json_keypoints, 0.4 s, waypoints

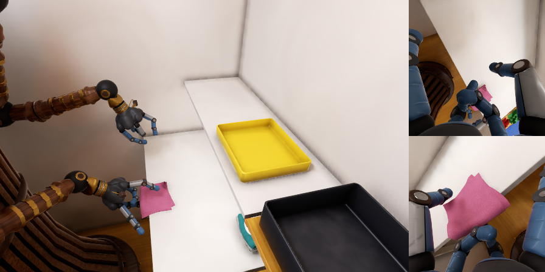R 395 9 801, 78 -8 -62, -62 6 -78, 75, tips 0 -85 179, 153 0 150, 0 10 179, 26 0 114. L 454 236 955, 42 -12 -90, 87 35 36, 42, tips 0 52 179, 139 0 161, 0 -9 179, 26 0 113. Camera 395 -660 1615, 30 75 -59, 94 -35 3
{"right": {"points": [301.3, 18.1, 875.6, 424.1, 5.8, 838.0, 365.3, 11.5, 763.7], "thumb": [0.0, -84.9, 178.7], "index": [153.3, -0.1, 150.1], "middle": [0.4, 9.6, 178.6], "ring": [25.6, -0.1, 113.6]}, "left": {"points": [404.3, 249.8, 1062.9, 481.3, 246.5, 965.9, 427.4, 224.6, 943.8], "thumb": [0.0, 52.4, 179.1], "index": [139.4, 0.0, 160.8], "middle": [0.2, -9.5, 178.6], "ring": [25.9, 0.0, 113.4]}}

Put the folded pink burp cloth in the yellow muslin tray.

{"right": {"points": [300.4, 17.9, 881.7, 424.0, 5.6, 846.8, 366.9, 11.4, 771.3], "thumb": [0.0, -85.1, 179.2], "index": [153.2, -0.1, 150.3], "middle": [0.3, 9.3, 178.5], "ring": [25.5, -0.1, 113.7]}, "left": {"points": [404.2, 249.9, 1063.0, 481.6, 246.7, 966.1, 426.9, 224.6, 943.7], "thumb": [0.0, 52.3, 179.1], "index": [139.9, 0.0, 160.0], "middle": [0.1, -9.8, 178.8], "ring": [25.3, 0.0, 113.4]}}
